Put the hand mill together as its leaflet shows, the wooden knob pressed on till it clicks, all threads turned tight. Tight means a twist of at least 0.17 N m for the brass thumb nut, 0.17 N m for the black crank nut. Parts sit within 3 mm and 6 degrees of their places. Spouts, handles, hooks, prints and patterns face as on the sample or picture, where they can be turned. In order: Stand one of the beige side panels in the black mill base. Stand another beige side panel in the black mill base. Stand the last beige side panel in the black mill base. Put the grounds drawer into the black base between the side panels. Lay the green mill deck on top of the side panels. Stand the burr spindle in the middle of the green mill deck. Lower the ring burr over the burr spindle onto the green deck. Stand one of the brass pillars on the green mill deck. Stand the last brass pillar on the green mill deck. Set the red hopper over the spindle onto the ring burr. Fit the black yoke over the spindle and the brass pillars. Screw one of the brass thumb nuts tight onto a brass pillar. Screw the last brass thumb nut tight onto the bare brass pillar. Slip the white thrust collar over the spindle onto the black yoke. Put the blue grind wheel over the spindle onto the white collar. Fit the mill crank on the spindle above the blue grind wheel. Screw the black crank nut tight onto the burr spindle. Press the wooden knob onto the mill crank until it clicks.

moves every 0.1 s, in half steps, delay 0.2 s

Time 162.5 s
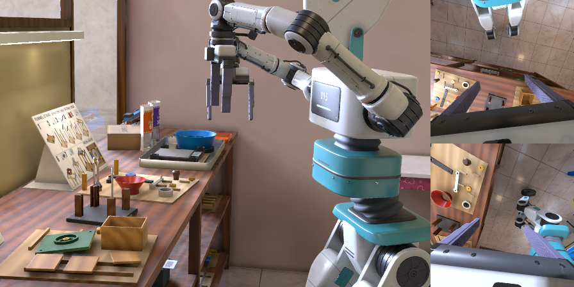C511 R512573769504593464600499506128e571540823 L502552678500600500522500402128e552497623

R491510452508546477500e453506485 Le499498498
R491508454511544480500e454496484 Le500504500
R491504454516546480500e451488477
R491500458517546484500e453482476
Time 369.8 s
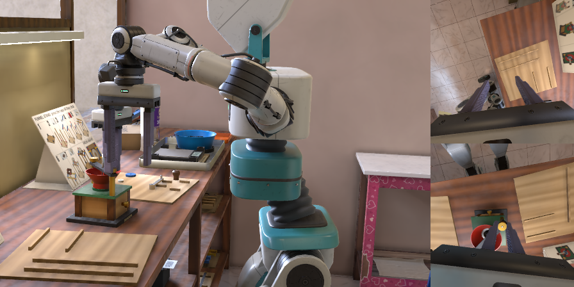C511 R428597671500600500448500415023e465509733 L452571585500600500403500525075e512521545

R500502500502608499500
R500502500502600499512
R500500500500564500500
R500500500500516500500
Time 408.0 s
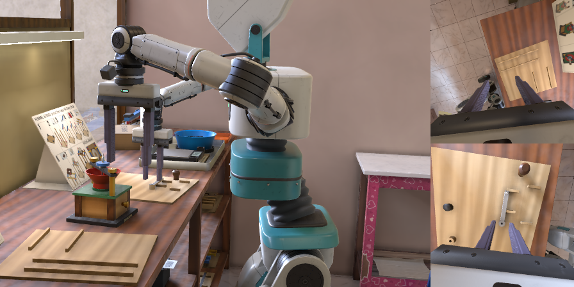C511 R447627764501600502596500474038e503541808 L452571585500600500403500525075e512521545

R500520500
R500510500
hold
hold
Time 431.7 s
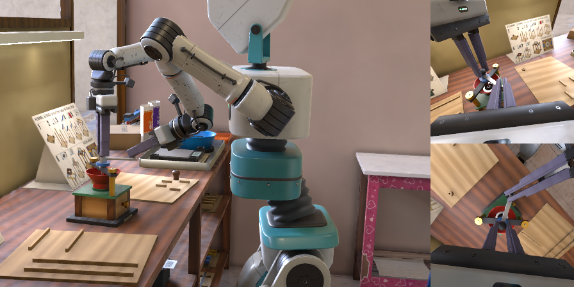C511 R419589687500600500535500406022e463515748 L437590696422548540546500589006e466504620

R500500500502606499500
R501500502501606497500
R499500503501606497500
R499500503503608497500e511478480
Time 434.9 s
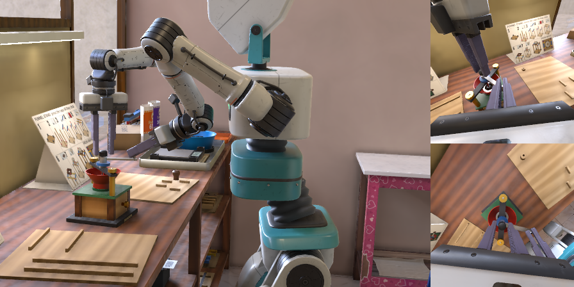C511 R419589687499600500585501552033e461521750 L437590696422548540546500589006e466504620

R498502501499390498500e498506501
R498500501499392498500
R498500501500392500500
R499502498500390500479
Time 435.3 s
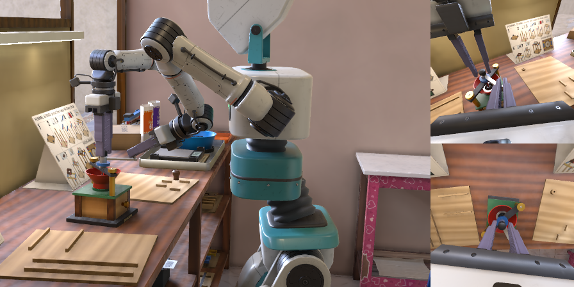C511 R419589687500600500519500598033e460524750 L437590696422548540546500589006e466504620

R500502500500390500500
R498502501500398500500
R498502501500438500500
R498502501500478500500
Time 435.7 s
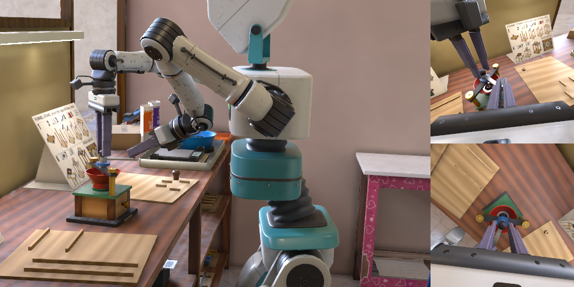C511 R419589687500600500442500581023e459527751 L437590696422548540546500589006e466504620

hold
hold
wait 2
R497502499500546500500
R497502499500592500500
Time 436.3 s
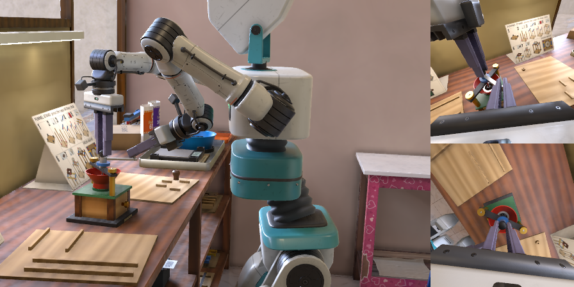C511 R419589687500600500428500569022e459528751 L437590696422548540546500589006e466504620

R498502501500608500500e504482500
R498502501502608499500
R498502501502610499500
R496502502502610499500
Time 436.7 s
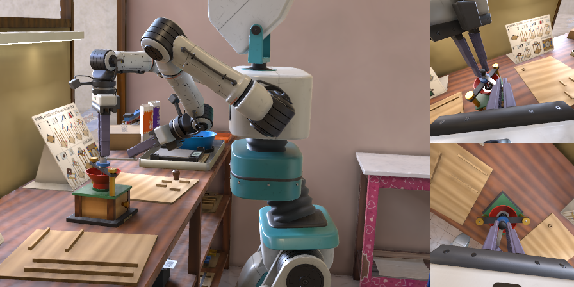C511 R419589687500600499473501596022e460526751 L437590696422548540546500589006e466504620

R497502503504610498500
R497502503504610498500
R497502503504608498500
R499502503503608497500e505482491
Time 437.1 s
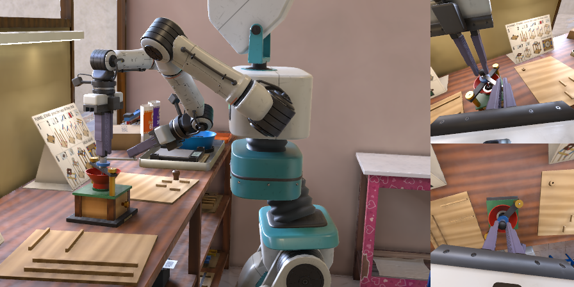C511 R419589687500600499553501585022e460524751 L437590695422548540546500589006e466504620

R499502503501610497500
R499502503501610497500
R500502504503610497500
R502502504503608497500
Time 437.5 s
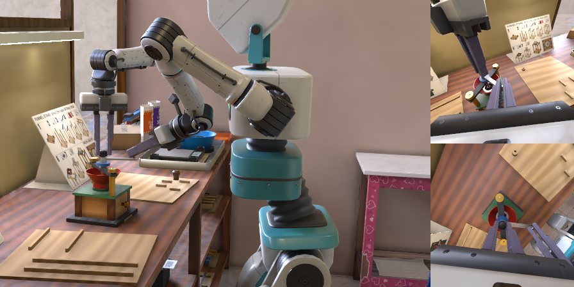C511 R419589687499600499598501519022e461520750 L437590696422549540546500589006e466504620

R501500502501608497500
R503500501501610497500e508480492
R503500501501610497500
R503500501501608497500
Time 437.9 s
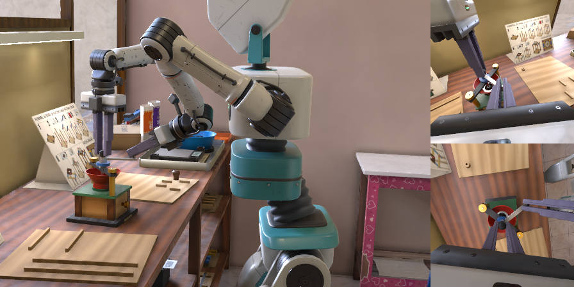C511 R419589687499600500581500441022e462517749 L437590696422548540546500589006e466504620

R503500501501608497500
R503500501501610497500e511476489
R503500501501610497500
R503500501502608499500
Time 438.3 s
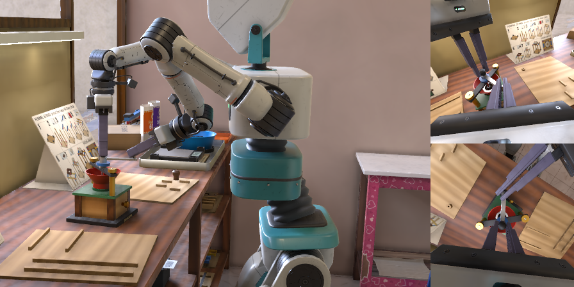C511 R419589687500600499512499401022e463514748 L437590696422548540546500589006e466504620

R502500499502608499500
R502500499503610497500
R502500499503610497500
R502500499501608497500e511476476
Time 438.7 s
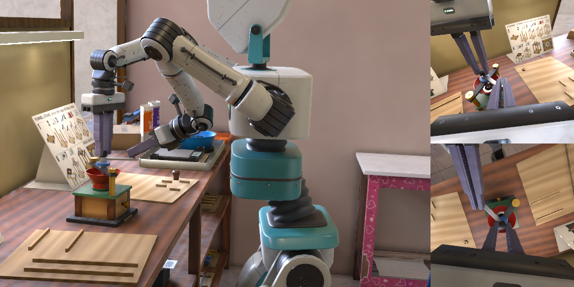C511 R419589687499600499435498424022e466509746 L437590696422548540546500589006e466504620

R502500499501608497500
R500500500500602496511
R500502500500564496500
R497502499501514497500
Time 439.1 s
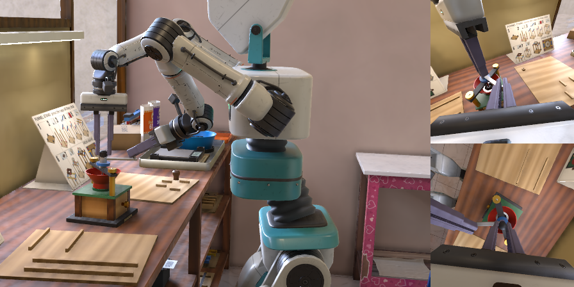C511 R419589687498600500401498486022e468503742 L437590696422548540546500589006e466504620

R497502499501458497500
R498502501501414497500
R499502503499394498500
R500502500499390498500
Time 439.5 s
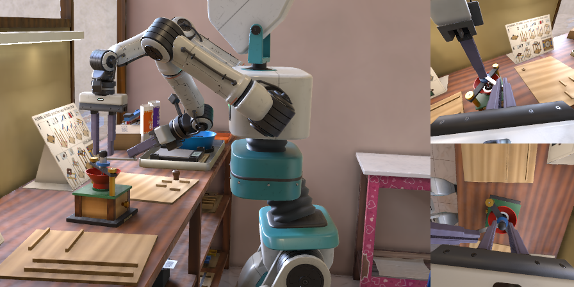C511 R419589687499600501401499510033e468503740 L437590696422548540546500589006e466504620

R498502501500390500500
R497502499500390500500
R498502501500392500500e494516511
R498500501500392500500
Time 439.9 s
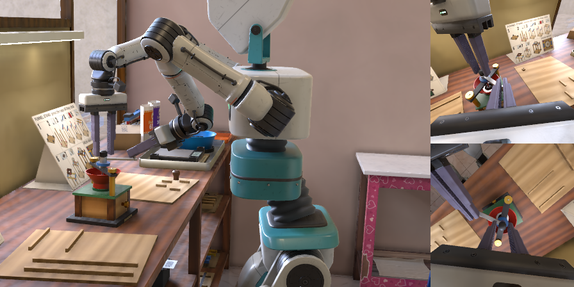C511 R419589687500600500424500435033e466508744 L437590696422548540546500589006e466504620

R500500500500390500500
R497502499500390500500
R498502501500392500500
R498500501499392498500
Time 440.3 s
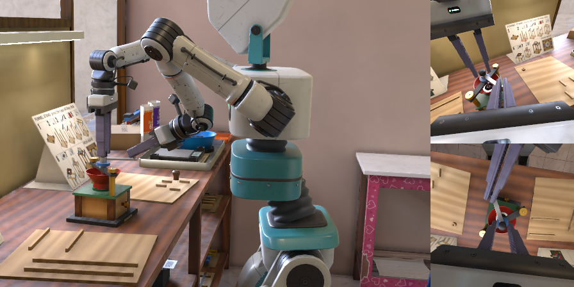C511 R419589687500600500496500400033e464512747 L437590696422548540546500589006e466504620

R500502500499390498500e493514505
R497502499500390500500
R498502501500392500500
R498502501500392500500
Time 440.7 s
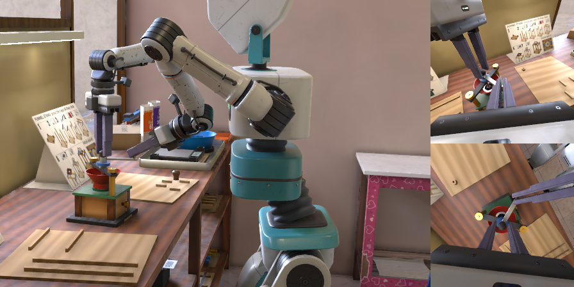C511 R419589687500600500571500429033e462517748 L437590696422548540546500589006e466504620

R500502500500390500500
R499500498500390500500
R497502499500392500500
R498502501500392500500e498506501
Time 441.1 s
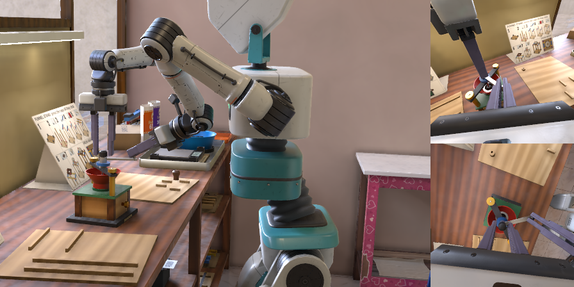C511 R419589687500600500600500504033e461520750 L437590696422548540546500589006e466504620

R498502501502390499500
R500500500502390499500
R499502498499390498500
R498500501499392498500
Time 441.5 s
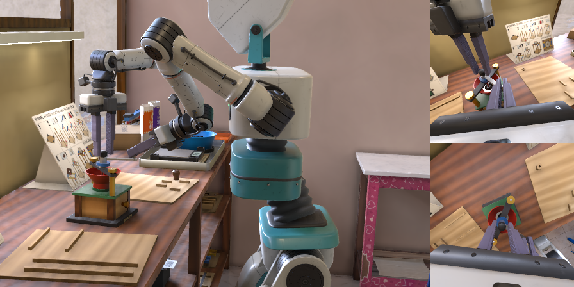C511 R419589687500600500572500569033e460523750 L437590696422548540546500589006e466504620

R498502501500392500500
R498502501500390500479
R498502501500390500500
R498500501500398500500e500500500
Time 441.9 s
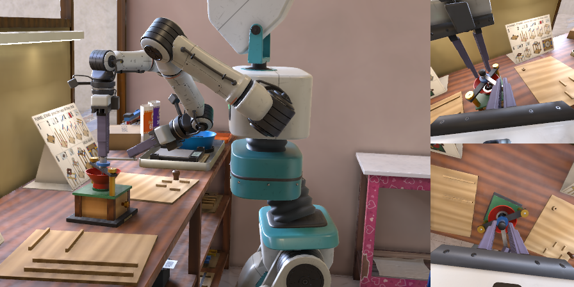C511 R419589687500600500488500599033e459526751 L437590696422548540546500589006e466504620

R498500501500438500500
R497500499500478500500
hold
hold
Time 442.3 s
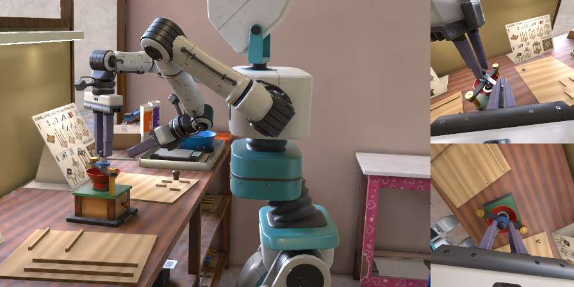C511 R419589687500600500428500570033e459527751 L437590696422548540546500589006e466504620

hold
hold
hold
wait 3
R496504502
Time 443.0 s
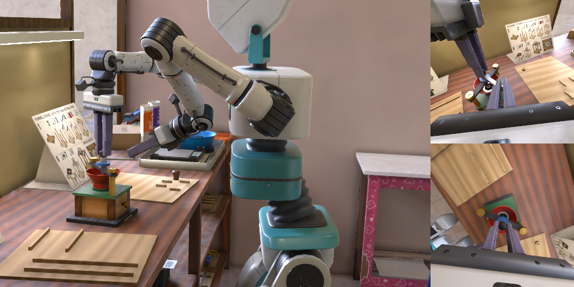C511 R419589687500600500427500568022e459527751 L437590696422548540546500589006e466504620

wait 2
R496504502502546499500
R496504502502592499500
R498504501501608502500
R496502502501610502500
R496502502502612499500
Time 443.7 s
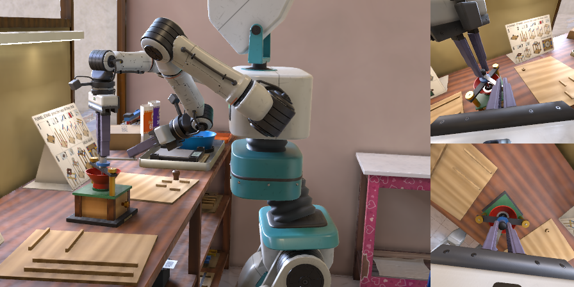C511 R419589687500600500462500593022e459527750 L437590696422548540546500589006e466504620

R496502502502610499500
R496502502502610499500
R496502502502610499500e503482492
R496502502504610498500
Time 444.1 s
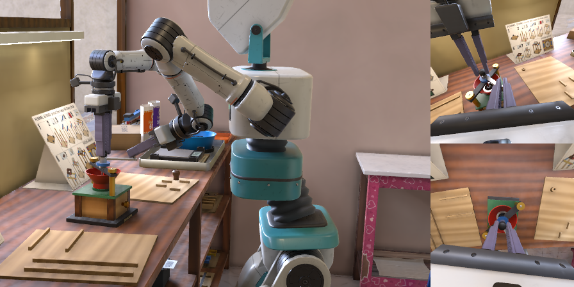C511 R419589687500600499543501590022e460525751 L437590695422548540546500589006e466504620

R496502502504610498500
R498502501502610499500
R498502501501610497500 L499512498
R498502501501610497500e505480491
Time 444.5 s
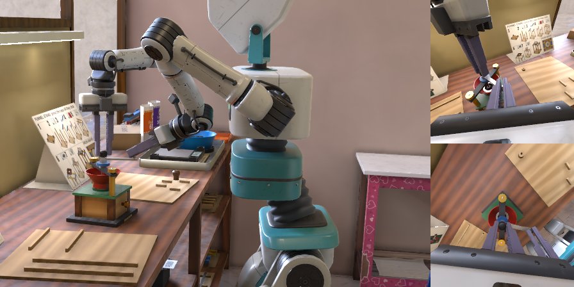C511 R419589687500600499596501529022e461522750 L437590695422549540546500589006e466504620

R498502501501608497500
R498502501501608497500
R498502501501610497500
R498502501499610498500
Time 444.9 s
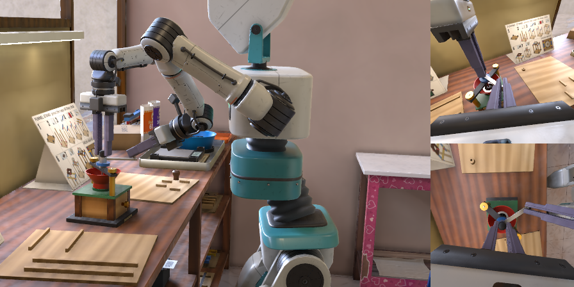C511 R419589687500600499587500450022e462518749 L437590696422548540546500589006e466504620

R498502501500610500500
R498502501500610500500e508478488
R497502499502610499500
R498502501501608497500
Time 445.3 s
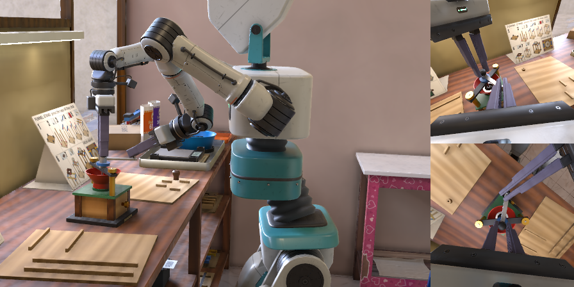C511 R419589687500600499521499402022e463515748 L437590696422548540546500589006e466504620

R498502501502608499500
R498502501502610499500
R498502501502610499500e509474481
R498502501502610499500
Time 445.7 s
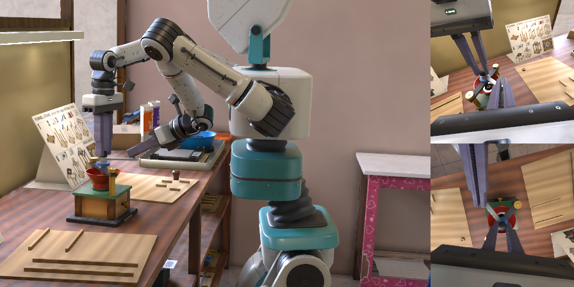C511 R419589687499600499443499418022e465511747 L437590695422548540546500589006e466504620

R498502501504608498500
R498502501503608497500
R498502501501602497511
R498502501501564497500
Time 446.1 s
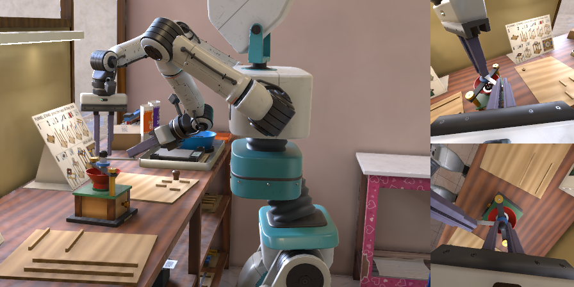C511 R419589687499600500401499486022e467505743 L437590695422548540546500589006e466504620

R498502501501516497500
R498502501502458499500
R500502500502412499500
R500502500501392497500
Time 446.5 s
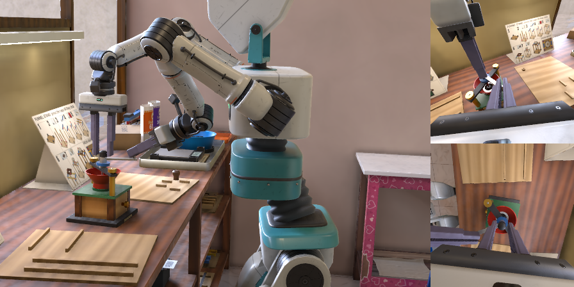C511 R419590688499600500402499519033e468503741 L437590696422548540546500589006e466504620

R497502499499390498500
R499502498500392500500
R500502500500392500500e494516511
R498500501500390500500
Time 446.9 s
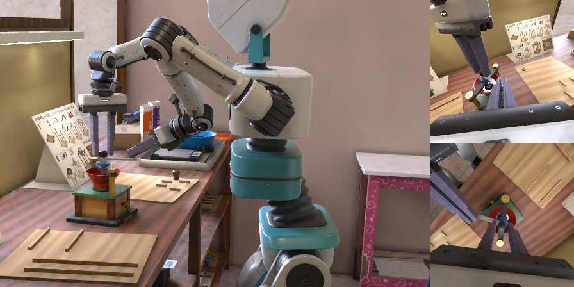C511 R419590687500600500417500444033e466508744 L437590696422548540546500589006e466504621

R497500499500390500500
R498502501500392500500
R498502501500392500500
R500502500500390500500
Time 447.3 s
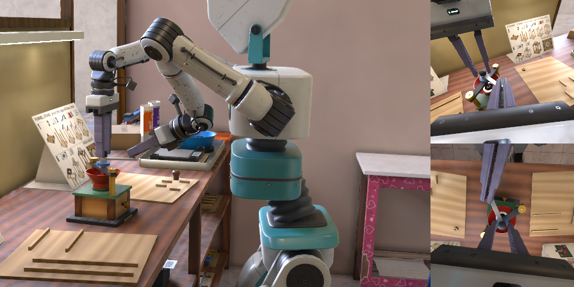C511 R419590687499600500486500401033e464512747 L437590696422548540546500589006e466504620

R500502500500390500500e495512504
R500500500499392498500
R497500499499392498500
R498502501500390500500
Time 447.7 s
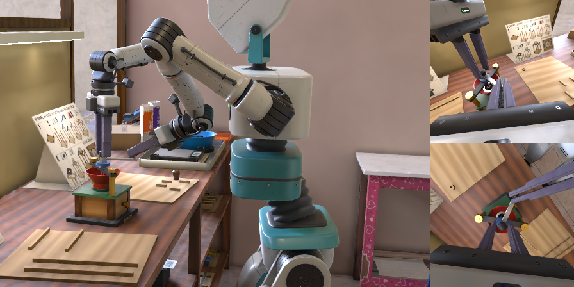C511 R419590687500600500555500416033e462516748 L437590696422548540546500589006e466504620

R498502501500390500500
R500502500500392500500
R497502499500392500500
R498502501500390500500e498506501
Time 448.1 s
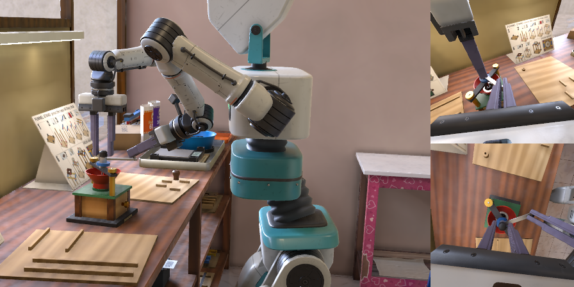C511 R419590687500600500600500493033e461520749 L437590695422548540546500589006e466504620

R500500500500390500500
R500500500500390500500
R498502501502392499500
R498502501502392499500
